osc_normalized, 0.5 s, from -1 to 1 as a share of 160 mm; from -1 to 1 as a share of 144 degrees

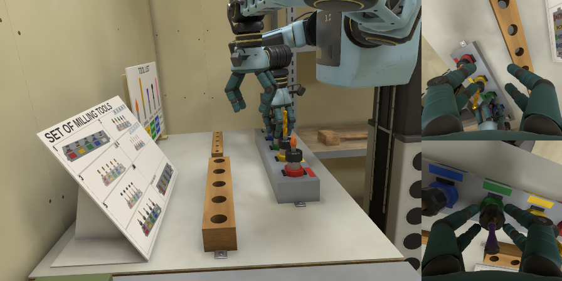R 249 -32 114, -1 0 -100, -30 95 0, 37, tips 18 -26 130, 19 27 131, -19 27 131, -19 -26 131. L 344 158 236, 0 0 -100, 90 -44 0, 46, tips 18 31 131, 19 -31 131, -19 -31 130, -19 31 131. Base. Camera 406 880 376, 6 -95 -29, -100 -3 -9

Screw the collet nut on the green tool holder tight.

[0.000, 0.003, -0.002, 0.003, -0.002, 0.411, 0.34, 0.000, 0.000, 0.000, 0.000, 0.000, 0.000, 0.000, 0.000, 0.000, 0.000, 0.000, 0.000, 0.000, 0.000, 0.000, 0.000, 0.000, 0.000, 0.17, 0.000, 0.000, 0.000, 0.000, 0.000, 0.000, 0.000, 0.000, 0.000, 0.000, 0.000, 0.000, 0.000, 0.000, 0.000]
